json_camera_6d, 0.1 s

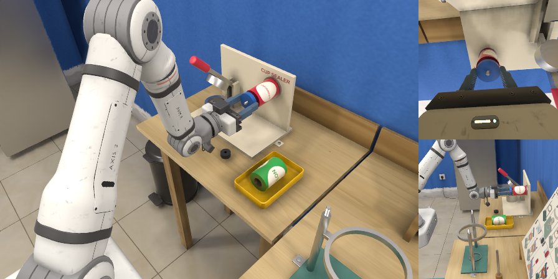R 105 -106 927, 75 -48 46, -66 -47 59, 53. Base. Camera 697, -6 -74 -67
{"arm": {"position": [0.105, -0.106, 0.927], "rotation": [0.067, 0.745, 0.663, -0.659, -0.466, 0.590], "gripper": 0.053}, "base": [0.000, 0.000, 0.000]}

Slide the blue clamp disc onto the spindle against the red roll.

{"arm": {"position": [0.110, -0.108, 0.930], "rotation": [0.066, 0.745, 0.664, -0.660, -0.466, 0.589], "gripper": 0.043}, "base": [0.000, 0.000, 0.000]}
